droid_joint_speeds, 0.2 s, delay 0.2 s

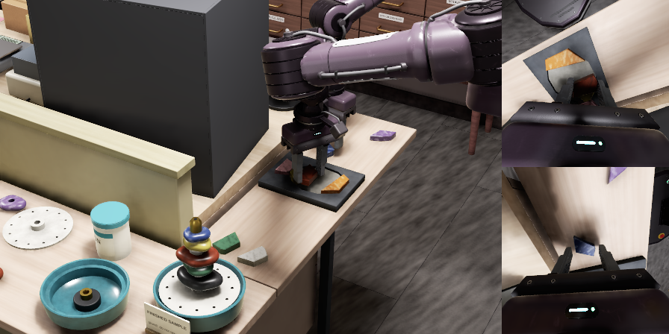R joints 77 29 -107 83 -65 -9 65, 485 -142 37, 0 0 -100, -98 21 0, 51. L joints 74 13 -102 80 -71 -13 127, 452 16 47, 0 0 -100, 50 86 0, 44. Torso joints 770. Base. Camera -179 1319 1007, 43 -72 -55, -86 -50 -1

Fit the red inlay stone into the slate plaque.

[-0.07, -0.04, -0.02, -0.09, 0.07, -0.02, -0.04, 0.53, -0.04, -0.01, -0.02, -0.05, 0.05, -0.02, -0.04, 0.62, 0.000, 0.000, 0.000, 0.00]
